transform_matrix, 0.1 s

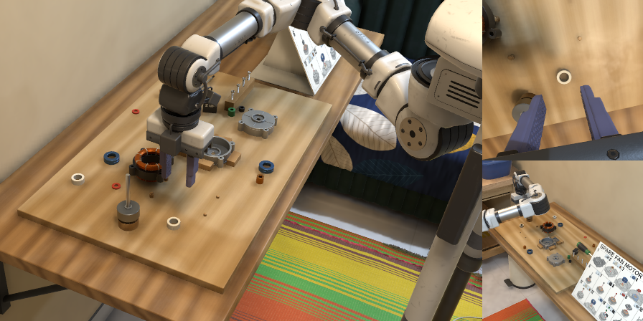R 582 289 137, 0 -1 -100, -97 -23 0, 40. Base. Camera -33 1008 898, 44 -66 -60, -79 -61 9
matrix: 0.233 -0.972 -0.001 0.582 -0.972 -0.233 -0.007 0.289 0.007 0.003 -1.000 0.137; gripper: 0.040
base: 0.000 0.000 0.000

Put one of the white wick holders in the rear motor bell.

matrix: 0.236 -0.972 0.002 0.584 -0.972 -0.236 -0.002 0.300 0.002 -0.001 -1.000 0.104
